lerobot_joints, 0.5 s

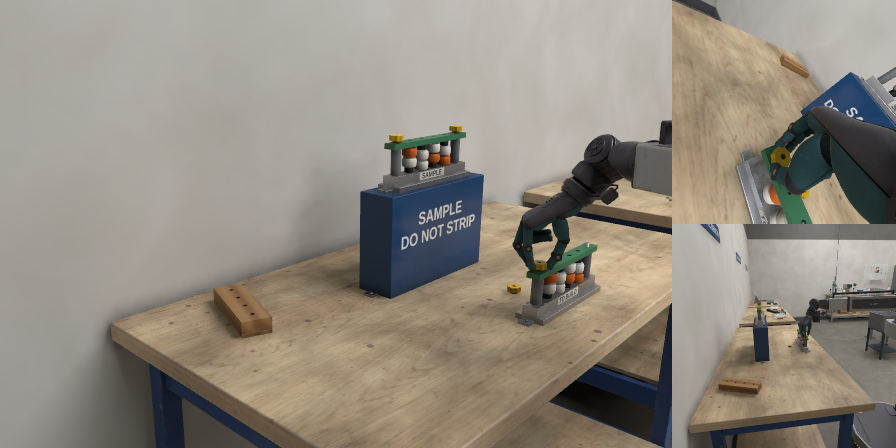R joints 17 87 99 34 -73 -70, 665 -80 118, -1 -1 -100, 68 73 -1, 20, tips 15 30 121, 24 64 122, 6 67 122, -8 30 74, -17 31 65. Torso joints 697. Base. Camera -78 921 526, 79 -55 -27, -58 -82 0
{"j1.pos": 17.1, "j2.pos": 87.3, "j3.pos": 99.3, "j4.pos": 33.9, "j5.pos": -72.8, "j6.pos": -69.9, "grip.pos": 22, "thumb_x.pos": 15.1, "thumb_y.pos": 30.1, "thumb_z.pos": 121.4, "index_x.pos": 23.8, "index_y.pos": 64.0, "index_z.pos": 122.4, "middle_x.pos": 6.4, "middle_y.pos": 66.8, "middle_z.pos": 122.5, "ring_x.pos": -8.2, "ring_y.pos": 30.1, "ring_z.pos": 73.9, "little_x.pos": -16.6, "little_y.pos": 31.2, "little_z.pos": 65.0, "t1.pos": 697.0, "forward.pos": 0.0, "left.pos": 0.0, "turn_left.pos": 0.0}

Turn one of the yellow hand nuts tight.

{"j1.pos": 7.5, "j2.pos": 86.8, "j3.pos": 31.0, "j4.pos": -4.8, "j5.pos": -50.2, "j6.pos": 7.8, "grip.pos": 6, "thumb_x.pos": 16.7, "thumb_y.pos": 48.5, "thumb_z.pos": 115.3, "index_x.pos": 22.1, "index_y.pos": 55.0, "index_z.pos": 120.8, "middle_x.pos": 5.4, "middle_y.pos": 54.8, "middle_z.pos": 118.5, "ring_x.pos": -8.0, "ring_y.pos": 28.2, "ring_z.pos": 66.8, "little_x.pos": -16.0, "little_y.pos": 30.1, "little_z.pos": 58.4, "t1.pos": 697.0, "forward.pos": 0.0, "left.pos": -0.1, "turn_left.pos": 0.0}
